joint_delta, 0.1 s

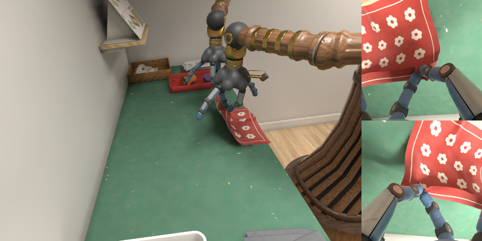R joints 37 85 -114 99 80 -59 -1, 678 -122 173, 6 13 -99, 41 90 14, 0, tips 0 -11 179, 141 0 160, -1 8 176, -140 0 160. L joints 43 63 -95 100 63 -82 -4, 670 110 173, 7 -12 -99, -46 88 -14, 0, tips 0 8 177, 139 0 161, 0 -12 179, -140 0 160. Torso joints 483. Base. Camera 867 926 644, 0 -85 -52, -99 7 -10

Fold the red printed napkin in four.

R506516498521505502512501t500505497i500500500m500491495r501500500 L507503501522502490512501t500495497i501500499m500509495r501500500 T498 B500500500
